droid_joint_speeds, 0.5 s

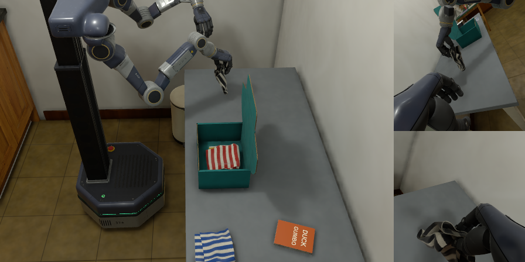R joints -5 37 -25 86 7 -77 13, 579 3 950, 10 4 -99, 94 33 11, 0, tips 14 37 126, 23 52 126, 4 53 127, -12 47 122, -27 49 109. L joints 57 48 -44 79 82 -99 -66, 488 286 972, 5 -17 -98, -32 93 -18, 41, tips 14 -18 124, 21 -75 125, 4 -75 125, -13 -76 122, -28 -78 109. Torso joints 610. Base. Camera 399 -1558 2044, 3 72 -69, 100 -4 0

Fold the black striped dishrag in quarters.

[-0.11, -0.15, -0.01, -0.15, -0.44, 0.14, 0.53, 1.00, 0.000, 0.000, 0.000, 0.000, 0.000, 0.000, 0.000, 0.000, 0.000, 0.000, 0.000, 0.000, 0.000, 0.000, 0.000, 0.00, 0.00, 0.00, 0.00, 0.00, 0.00, 0.00, 0.57, 0.000, 0.000, 0.000, 0.000, 0.000, 0.000, 0.000, 0.000, 0.000, 0.000, 0.000, 0.000, 0.000, 0.000, 0.000, 0.000, 0.000, 0.000, 0.000]
